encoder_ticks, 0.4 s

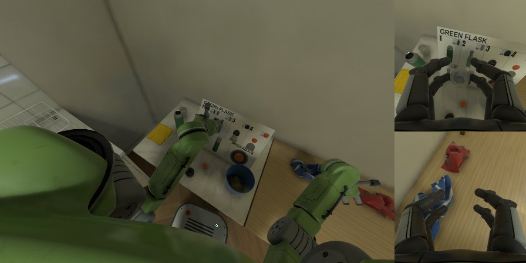R joints 30 -24 75 50 121 84 -62, 448 -568 147, 12 -69 -71, -98 -18 0, 56, tips 18 -36 147, 18 36 146, -18 36 146, -18 -36 146. L joints -24 -56 81 105 11 -98 139, 479 111 320, 78 1 -63, 1 -100 0, 36, tips 18 26 147, 18 -26 146, -18 -27 147, -18 27 146. Torso joints 735. Base. Camera 99 26 791, 54 20 -82, 35 -94 0
2393,1772,2897,2612,3426,3004,1344,56,18,-36,147,18,36,146,-18,36,146,-18,-36,146,1776,1407,2975,3239,2174,928,3631,36,18,26,147,18,-26,146,-18,-27,147,-18,27,146,735,0,0,2048

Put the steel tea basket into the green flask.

2394,1774,2896,2611,3428,3003,1344,56,18,-36,146,18,36,147,-18,36,147,-18,-36,147,1774,1409,2976,3237,2172,927,3633,36,18,26,147,18,-26,146,-18,-16,144,-18,16,144,735,-15,101,2075
